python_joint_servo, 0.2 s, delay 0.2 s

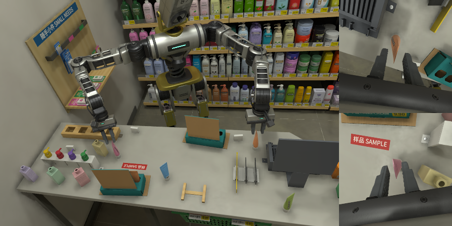R joints 79 92 -88 108 82 -62 20, 410 -457 131, 35 1 -94, -4 -100 -3, 24. L joints 83 23 -81 50 -99 91 10, 597 213 129, 0 -1 -100, -26 -96 1, 29. Torso joints 464. Base. Camera 1286 -220 1027, -73 6 -68, 22 96 -15
right.servo_j([1.387, 1.612, -1.532, 1.892, 1.435, -1.087, 0.358])
right.gripper.move(0.024)
left.servo_j([1.448, 0.406, -1.405, 0.866, -1.725, 1.586, 0.183])
left.gripper.move(0.029)
torso.move(0.464)
base.move(0.000, 0.000, 0.000)

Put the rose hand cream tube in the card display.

right.servo_j([1.342, 1.584, -1.562, 1.902, 1.354, -1.040, 0.427])
right.gripper.move(0.018)
left.servo_j([1.415, 0.397, -1.418, 0.856, -1.740, 1.549, 0.193])
left.gripper.move(0.023)
